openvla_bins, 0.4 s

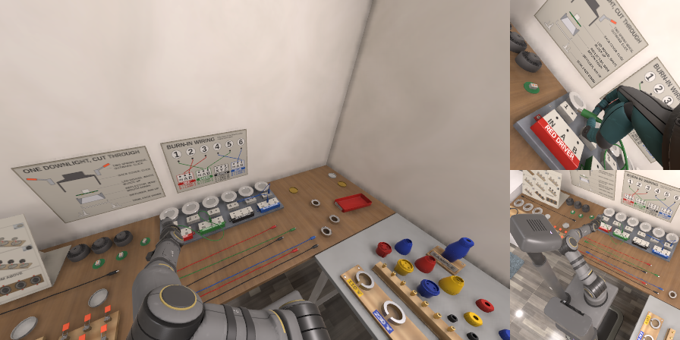R -359 254 725, -17 53 83, -49 -78 40, 2, tips 16 28 90, 15 47 91, 6 38 52. Base. Camera 756, 0 -82 -57

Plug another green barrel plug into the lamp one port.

115 108 136 161 118 80 0 128 128 128 128 128 128 128 128 128 128 128 128
